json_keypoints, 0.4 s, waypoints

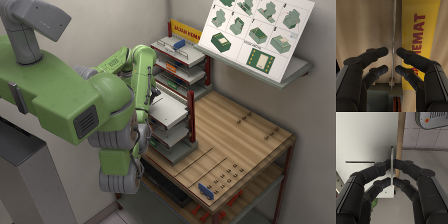R 476 52 1129, 9 19 -98, -98 17 -5, 0, tips 19 -5 146, 18 7 146, -18 5 146, -18 -7 145. L 652 299 931, -1 0 -100, 98 -21 -1, 13, tips 18 14 146, 18 -14 146, -18 -14 146, -18 14 146. Base. Camera -390 -763 2062, 60 48 -64, 58 -81 -6
{"right": {"points": [465.8, 29.3, 1246.6, 486.1, 50.6, 1129.8, 466.4, 54.0, 1128.7], "thumb": [18.6, -5.3, 145.9], "index": [18.4, 6.8, 145.5], "middle": [-18.4, 5.3, 145.7], "ring": [-18.4, -7.0, 145.3]}, "left": {"points": [653.3, 299.2, 1050.5, 668.3, 296.0, 930.4, 636.5, 302.7, 930.6], "thumb": [18.3, 14.5, 146.4], "index": [18.4, -14.0, 146.2], "middle": [-18.4, -14.1, 146.1], "ring": [-18.4, 13.9, 146.2]}, "base": [0.0, 0.0, 0.000]}

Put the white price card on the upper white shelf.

{"right": {"points": [467.0, 28.6, 1234.8, 486.6, 49.5, 1117.8, 466.9, 52.9, 1116.9], "thumb": [18.5, 19.5, 129.6], "index": [18.4, -28.0, 121.3], "middle": [-18.4, -29.1, 121.0], "ring": [-18.4, 26.5, 123.0]}, "left": {"points": [653.9, 299.0, 1050.2, 669.0, 295.9, 930.1, 636.9, 302.7, 930.4], "thumb": [18.3, 14.5, 146.2], "index": [18.4, -14.4, 146.3], "middle": [-18.4, -14.5, 146.3], "ring": [-18.4, 14.3, 146.3]}, "base": [0.2, 0.0, 0.000]}
